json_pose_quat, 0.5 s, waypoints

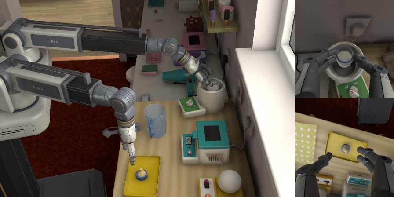R 439 -473 994, -1 1 -100, -6 100 1, 61, tips 0 -40 145, 12 38 147, -12 38 146. L 861 -114 998, 68 -24 -69, -34 -94 -1, 39, tips 0 28 145, 12 -27 147, -12 -29 146. Camera 392 -1410 1930, 11 79 -60, 98 -19 -7
{"right": {"position": [0.439, -0.473, 0.994], "rotation": [0.004, 0.032, -0.999, -0.006], "gripper": 0.061, "thumb": [0.000, -0.040, 0.145], "index": [0.012, 0.038, 0.147], "middle": [-0.012, 0.038, 0.146]}, "left": {"position": [0.861, -0.114, 0.998], "rotation": [0.064, 0.905, -0.161, 0.389], "gripper": 0.039, "thumb": [0.000, 0.028, 0.145], "index": [0.012, -0.027, 0.147], "middle": [-0.012, -0.029, 0.146]}}

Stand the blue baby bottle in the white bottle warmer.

{"left": {"position": [0.858, -0.114, 1.029], "gripper": 0.064, "thumb": [0.000, 0.042, 0.145], "index": [0.012, -0.040, 0.147], "middle": [-0.012, -0.040, 0.147]}}
